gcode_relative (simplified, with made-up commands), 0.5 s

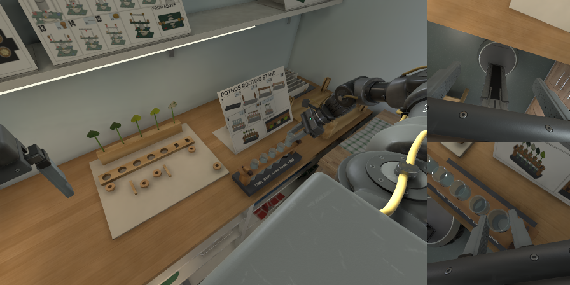R 366 -687 1027, 42 41 -81, 71 -70 1, 31. L 380 75 1348, 0 0 -100, 0 -100 0, 110. Base. Head -40 46. Camera 112 -53 1616, 53 -45 -72, -64 -77 0

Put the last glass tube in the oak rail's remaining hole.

T1 G91 G1 X-0.5 Y-0.3 Z-12.3 A0.0 B0.0 C0.0 S21.9
